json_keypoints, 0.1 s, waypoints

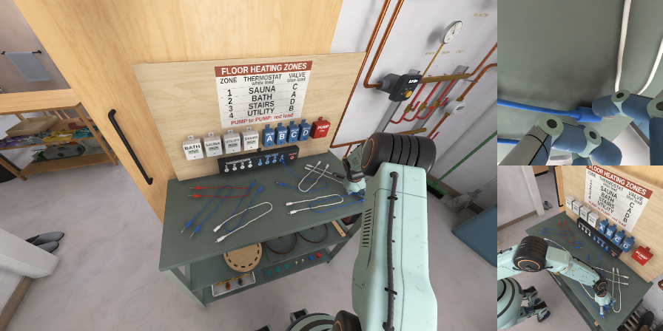R 423 -493 5, 0 -43 -90, 0 -90 43, 32, tips 0 28 102, 19 11 133, -19 11 133. Base. Camera 53 186 685, 72 -21 -66, -28 -96 0
{"arm": {"points": [424.0, -441.3, 113.7, 423.5, -469.6, -5.8, 423.3, -516.4, 16.5], "thumb": [0.0, 28.0, 102.1], "index": [18.8, 11.4, 132.9], "middle": [-18.8, 10.9, 132.6]}, "base": [0.0, 0.0, 0.000]}

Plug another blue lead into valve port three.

{"arm": {"points": [424.0, -441.2, 108.7, 423.7, -470.0, -10.5, 423.5, -516.1, 11.5], "thumb": [0.0, 27.9, 102.1], "index": [19.3, 11.2, 133.1], "middle": [-18.9, 10.9, 132.5]}, "base": [0.0, 0.2, 0.000]}
